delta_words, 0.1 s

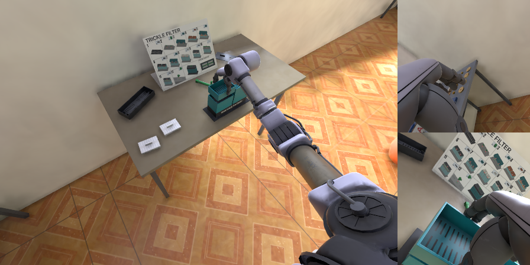R 116 620 662, 1 100 -1, -58 1 82, 74, tips 14 4 124, 25 93 126, 5 93 125, -12 43 56, -28 40 51. L -530 507 -125, -36 93 5, 83 34 -45, 96, tips 15 12 123, 26 -105 124, 5 -106 125, -16 -106 122, -40 -102 103. Base. Head -46 57. Camera 1577, 0 84 54, 100 0 0

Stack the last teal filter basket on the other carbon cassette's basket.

R right 1 down 9 away 6 tipaway 1 close 15t502525498i499488501m500486499r500500500l500499501 L right 0 tipaway 0 B500500500
